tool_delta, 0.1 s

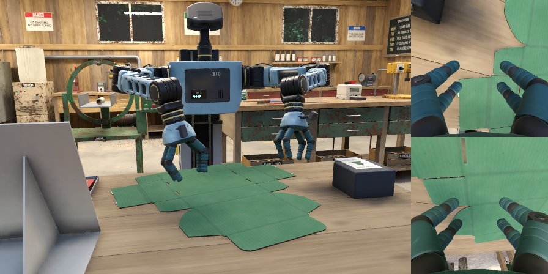R -47 251 793, 26 95 -16, 88 -17 44, 56, tips 19 -36 131, 19 36 131, -19 36 131, -19 -36 131. L 276 250 951, -3 95 -31, -88 -17 -43, 56, tips 19 36 131, 19 -36 131, -19 -36 131, -19 36 131. Base. Camera 334, 0 20 98, 100 1 0

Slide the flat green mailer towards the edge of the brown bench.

R500501499500500500501t500500500i500500500m500500500r500500500 L499499499500500500501t500500500i500500500m500500500r500500500 B513461491
